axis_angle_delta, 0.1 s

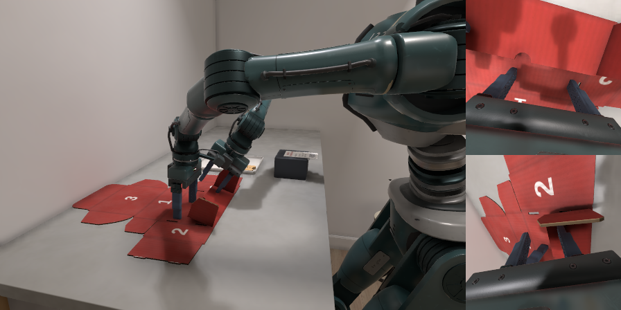R 502 -63 44, 55 2 -83, -83 -2 -55, 50. L 536 48 15, 6 0 -100, -1 100 0, 92. Base. Camera 223 740 362, 25 -93 -27, -97 -26 0

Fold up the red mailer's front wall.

right position: 0.0 -0.1 0.2; rotation: 0.12 0.99 0.00 3.3; gripper: 5.1
left position: -0.4 0.1 -1.9; rotation: -0.23 0.91 -0.34 1.3; gripper: 9.2
